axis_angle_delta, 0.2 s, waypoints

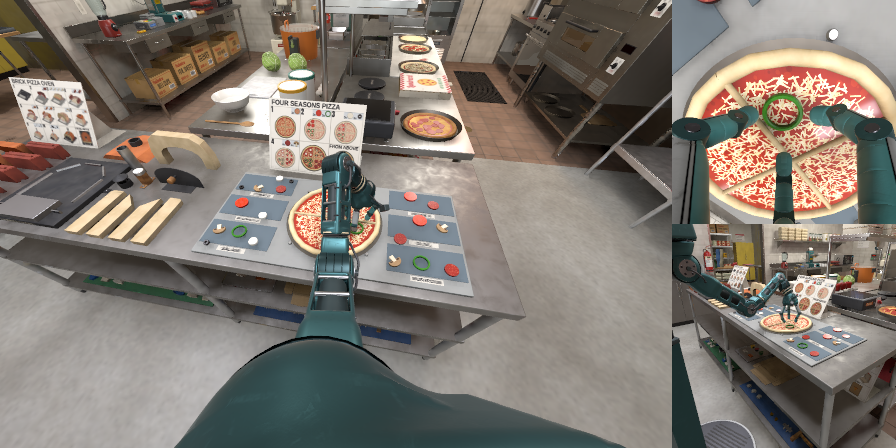R 572 -211 78, 0 0 -100, -6 100 0, 59, tips 0 -38 153, 33 19 152, -33 19 153. Base. Head -14 50. Camera 104 -19 656, 62 -16 -77, -25 -97 0

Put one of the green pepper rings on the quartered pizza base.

position: 0.1 0.0 -1.0; rotation: -0.99 0.13 -0.04 0.1; gripper: 5.9; thumb: 0.0 0.0 0.0; index: 0.0 0.0 0.0; middle: 0.0 0.0 0.0
